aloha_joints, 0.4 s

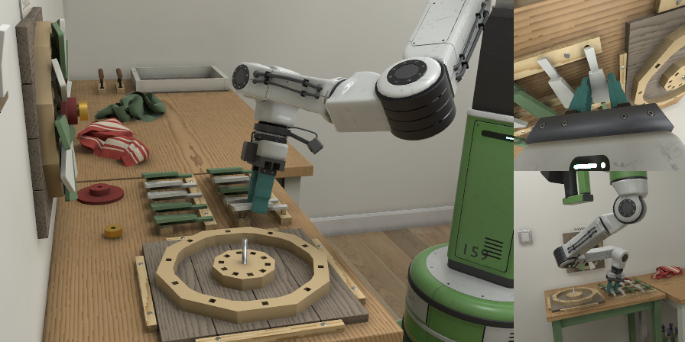R joints -19 63 107 117 -40 -95 -64, 626 -233 39, 33 5 -94, 56 79 24, 32. Torso joints 478. Base. Camera 1448 435 483, -73 -60 -33, -64 77 2
[-0.331, 1.091, 1.863, 2.034, -0.692, -1.666, -1.118, 0.34, 0.478, 0.000, 0.000, 0.000]

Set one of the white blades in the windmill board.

[-0.436, 1.267, 1.846, 2.106, -0.825, -1.477, -0.715, 0.10, 0.477, 0.000, 0.000, 0.001]
